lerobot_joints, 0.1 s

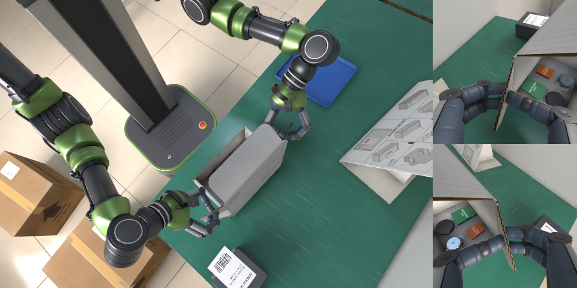R joints 8 19 82 50 -108 20, 645 -141 195, 54 49 -68, 79 -58 22, 0, tips 0 -7 127, 12 6 129, -12 8 129. L joints 7 19 82 50 -107 20, 646 134 193, 55 -49 -68, -79 -58 -21, 0, tips 0 8 127, 12 -5 129, -12 -7 129. Torso joints 687. Base. Camera 721 -118 846, -30 16 -94, 70 70 -11
{"right_j1.pos": 8.1, "right_j2.pos": 19.0, "right_j3.pos": 81.9, "right_j4.pos": 49.7, "right_j5.pos": -108.2, "right_j6.pos": 19.7, "right_grip.pos": 0, "right_thumb_x.pos": 0.0, "right_thumb_y.pos": -7.0, "right_thumb_z.pos": 127.4, "right_index_x.pos": 11.5, "right_index_y.pos": 6.2, "right_index_z.pos": 128.7, "right_middle_x.pos": -11.5, "right_middle_y.pos": 8.1, "right_middle_z.pos": 129.3, "left_j1.pos": 7.3, "left_j2.pos": 18.8, "left_j3.pos": 81.6, "left_j4.pos": 49.9, "left_j5.pos": -107.1, "left_j6.pos": 20.0, "left_grip.pos": 0, "left_thumb_x.pos": 0.0, "left_thumb_y.pos": 8.2, "left_thumb_z.pos": 127.4, "left_index_x.pos": 11.5, "left_index_y.pos": -5.0, "left_index_z.pos": 128.5, "left_middle_x.pos": -11.5, "left_middle_y.pos": -6.8, "left_middle_z.pos": 129.5, "t1.pos": 687.5, "forward.pos": 0.0, "left.pos": 0.0, "turn_left.pos": 0.0}

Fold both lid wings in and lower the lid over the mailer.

{"right_j1.pos": 8.0, "right_j2.pos": 15.7, "right_j3.pos": 85.5, "right_j4.pos": 53.9, "right_j5.pos": -103.6, "right_j6.pos": 28.9, "right_grip.pos": 0, "right_thumb_x.pos": 0.0, "right_thumb_y.pos": 9.6, "right_thumb_z.pos": 114.6, "right_index_x.pos": 11.5, "right_index_y.pos": -6.3, "right_index_z.pos": 120.7, "right_middle_x.pos": -11.5, "right_middle_y.pos": -5.7, "right_middle_z.pos": 120.8, "left_j1.pos": 7.1, "left_j2.pos": 15.3, "left_j3.pos": 85.7, "left_j4.pos": 53.7, "left_j5.pos": -102.3, "left_j6.pos": 29.0, "left_grip.pos": 0, "left_thumb_x.pos": 0.0, "left_thumb_y.pos": -8.8, "left_thumb_z.pos": 113.8, "left_index_x.pos": 11.5, "left_index_y.pos": 6.8, "left_index_z.pos": 121.2, "left_middle_x.pos": -11.5, "left_middle_y.pos": 6.9, "left_middle_z.pos": 121.3, "t1.pos": 687.5, "forward.pos": 0.1, "left.pos": -0.1, "turn_left.pos": 0.0}
